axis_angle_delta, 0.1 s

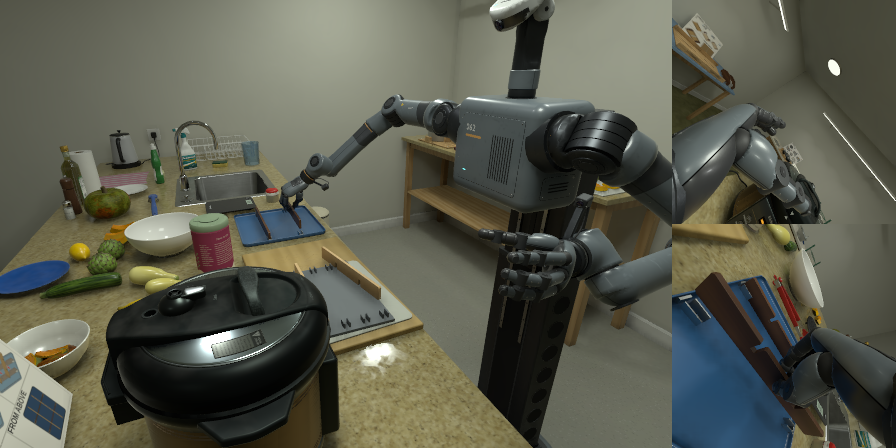R 492 -675 74, 7 -42 -91, 100 9 3, 2, tips 17 36 123, 24 55 125, 6 55 124, -14 43 56. L 403 367 351, 90 -39 17, -39 -92 -6, 96, tips 17 13 122, 29 -106 123, 6 -107 125, -18 -107 121. Base. Camera 778 748 598, -29 -87 -39, -94 33 -2

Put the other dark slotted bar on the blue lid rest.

right position: 0.0 -0.3 -0.6; rotation: -0.83 -0.55 -0.09 0.2; gripper: 0.0; thumb: 0.3 1.9 -0.7; index: -0.1 -1.2 -0.5; middle: 0.0 -0.9 -0.5; ring: 0.0 0.0 0.0
base: 0.0 0.0 0.0
